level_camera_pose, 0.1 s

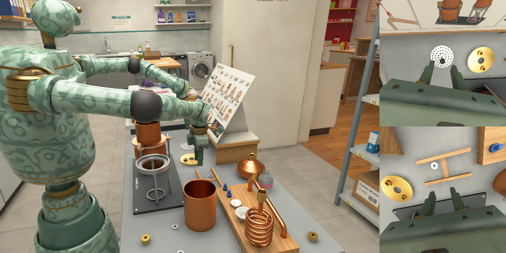R 22 488 872, -3 100 -1, 22 0 -98, 36. L -23 462 1195, 15 99 -1, -5 0 -100, 40. Base. Camera 582, -1 36 93, 100 3 0
R505622468497600499522500402036 L494615549515599499495500400040 B500500500

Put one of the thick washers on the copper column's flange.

R510629466500600500521500402036
